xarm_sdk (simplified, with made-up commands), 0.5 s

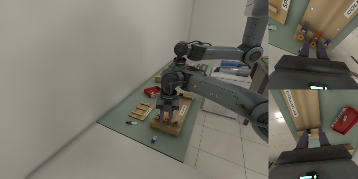R 312 -131 924, 0 0 -100, 100 1 0, 36. L 280 138 859, 0 -1 -100, -93 -37 0, 27. Base. Camera 139 614 1279, 48 -74 -47, -85 -53 -4
right.set_servo_cartesian([311.8, -130.6, 923.6, -179.9, 0.2, 90.8])
right.set_gripper_position(329)
left.set_servo_cartesian([280.3, 137.7, 859.0, -180.0, -0.5, -68.3])
left.set_gripper_position(242)
base.move(0.0, 0.0, 0.0)

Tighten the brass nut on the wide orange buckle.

right.set_servo_cartesian([312.0, -130.6, 923.9, -180.0, 0.1, 90.9])
left.set_servo_cartesian([280.2, 137.6, 858.9, -180.3, -0.1, -6.0])
